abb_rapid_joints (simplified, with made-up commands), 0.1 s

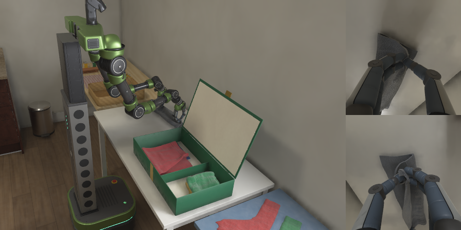R joints -18 18 80 -14 -60 -158, 628 -69 64, 1 0 -100, -100 2 -1, 1, tips 0 -5 145, 12 10 148, -12 15 144. L joints -3 14 85 -17 -63 -153, 619 225 59, 0 0 -100, 93 36 0, 0, tips 0 9 145, 12 -6 146, -12 -6 146. Torso joints 678. Base. Camera -389 -1829 1185, 42 77 -47, 89 -46 5
T_ROB_R: MoveAbsJ [-18.0,18.3,80.2,-14.2,-60.3,-158.3], v10, fine, tool0;
T_ROB_R: g_MoveTo 0.8;
T_ROB_R: Set_thumb [0.0,-5.2,145.2];
T_ROB_R: Set_index [11.5,9.9,147.8];
T_ROB_R: Set_middle [-11.5,15.5,144.2];
T_ROB_L: MoveAbsJ [-2.7,14.1,85.4,-17.1,-63.1,-153.4], v10, fine, tool0;
T_ROB_L: g_MoveTo 0.0;
T_ROB_L: Set_thumb [0.0,8.7,144.7];
T_ROB_L: Set_index [11.5,-5.9,145.9];
T_ROB_L: Set_middle [-11.5,-6.1,146.0];
Set_torso [677.7];
Set_base [0.0,0.0,0.0];

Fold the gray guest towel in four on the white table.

T_ROB_R: MoveAbsJ [-18.6,15.4,84.4,-14.4,-61.8,-158.1], v200, fine, tool0;
T_ROB_R: g_MoveTo 0.0;
T_ROB_R: Set_thumb [0.0,24.4,125.9];
T_ROB_R: Set_index [11.5,-17.5,133.5];
T_ROB_R: Set_middle [-11.5,-0.8,137.4];
T_ROB_L: MoveAbsJ [-2.8,12.3,87.6,-17.2,-63.6,-153.5], v100, fine, tool0;
T_ROB_L: Set_thumb [0.0,-19.8,126.7];
T_ROB_L: Set_index [11.5,16.1,134.0];
T_ROB_L: Set_middle [-11.5,16.8,133.7];
